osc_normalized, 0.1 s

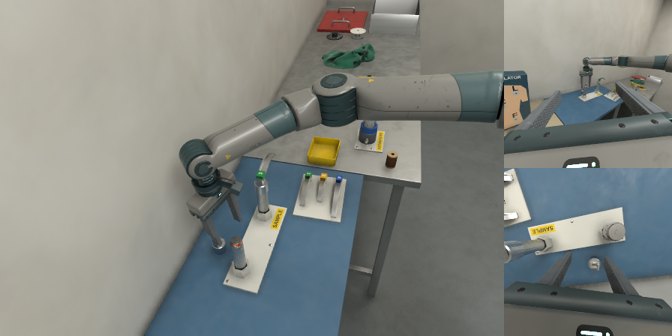R 753 -233 97, -11 -6 -99, 52 85 -11, 76. L 395 354 368, 53 -84 -7, -80 -53 29, 128. Base. Camera 553 353 835, 14 -74 -66, -99 -11 -9

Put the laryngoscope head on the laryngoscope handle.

[0.044, -0.003, -0.040, 0.037, -0.028, 0.181, -0.18, 0.000, 0.000, 0.000, 0.000, 0.000, 0.000, -1.00, 0.000, 0.000, 0.000]
